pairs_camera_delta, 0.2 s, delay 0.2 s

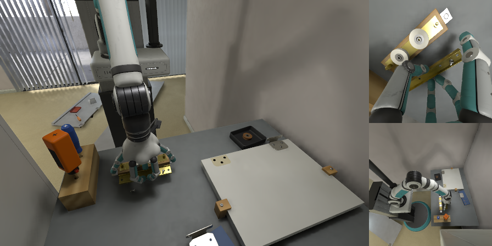R -119 151 531, -1 81 59, 27 57 -77, 23, tips 0 -19 145, 91 -30 144, 9 17 145, -10 17 145, -95 -31 143. Camera 493, 1 -80 -59

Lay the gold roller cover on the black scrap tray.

position x=+43 y=-28 z=+10 rotation rx=+0.1 ry=-0.5 rz=-0.2 grip=-15 thumb thumb_x=+0 thumb_y=+11 thumb_z=-6 index index_x=-2 index_y=+1 index_z=+1 middle middle_x=-1 middle_y=-12 middle_z=-5 ring ring_x=+0 ring_y=-12 ring_z=-5 little little_x=+3 little_y=+1 little_z=+1
